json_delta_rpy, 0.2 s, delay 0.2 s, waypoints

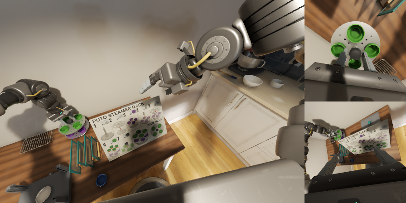R 394 -78 1301, 39 50 -77, 27 -87 -42, 110. L 590 465 953, 1 0 -100, -71 71 -1, 42. Base. Camera 129 -14 1539, 67 -12 -73, -18 -98 0

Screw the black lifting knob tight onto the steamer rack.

{"right": {"position": {"x": 0.0, "y": 0.8, "z": 0.2}}, "left": {"position": {"x": -0.1, "y": -1.0, "z": 0.9}, "rotation": {"roll": 0.0, "pitch": 0.0, "yaw": 0.4}, "grip": 0.19}}
